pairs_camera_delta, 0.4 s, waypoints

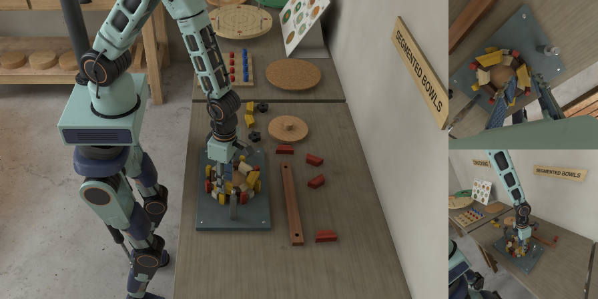R 2 92 1271, 1 73 69, -39 63 -66, 41. Base. Camera 1042, 0 -72 -69

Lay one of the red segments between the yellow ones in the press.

position x=+51 y=-10 z=-21 rotation rx=+0.0 ry=-2.6 rz=-2.6 | base forward=+0 left=+0 turn_left=+0.0
